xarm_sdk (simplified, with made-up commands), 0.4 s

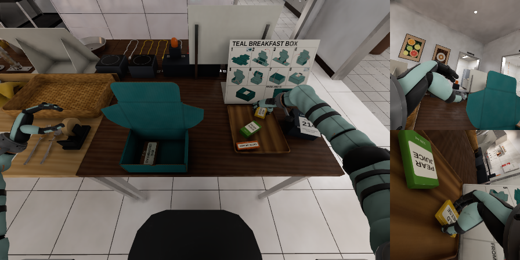R 630 -330 810, 26 -13 -96, 45 90 0, 45, tips 13 8 105, 18 65 105, 3 65 106. L 418 414 1018, 36 -91 -20, -81 -20 -55, 37, tips 13 -14 104, 18 -64 105, 4 -64 105. Base. Head 0 47. Camera 140 0 1351, 57 0 -82, 0 -100 0
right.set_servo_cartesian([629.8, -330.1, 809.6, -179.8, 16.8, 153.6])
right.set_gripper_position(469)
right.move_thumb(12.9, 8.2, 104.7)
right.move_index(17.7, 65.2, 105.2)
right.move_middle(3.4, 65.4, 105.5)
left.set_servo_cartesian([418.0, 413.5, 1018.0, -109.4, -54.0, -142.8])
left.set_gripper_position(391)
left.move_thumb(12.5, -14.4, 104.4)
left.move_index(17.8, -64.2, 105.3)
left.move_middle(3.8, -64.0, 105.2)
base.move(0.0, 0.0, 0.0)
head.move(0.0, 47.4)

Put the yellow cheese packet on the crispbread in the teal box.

right.set_servo_cartesian([590.9, -298.4, 867.4, -180.2, 16.8, 157.6])
right.set_gripper_position(313)
right.move_thumb(13.8, 30.3, 101.6)
right.move_index(17.4, 50.9, 102.4)
right.move_middle(3.5, 56.2, 103.3)
left.set_servo_cartesian([417.7, 413.4, 1018.1, -109.4, -54.0, -142.8])
left.set_gripper_position(395)
left.move_thumb(12.7, -14.2, 104.4)
left.move_index(17.7, -63.7, 105.3)
left.move_middle(3.8, -64.2, 105.3)
base.move(0.1, -0.2, 0.0)
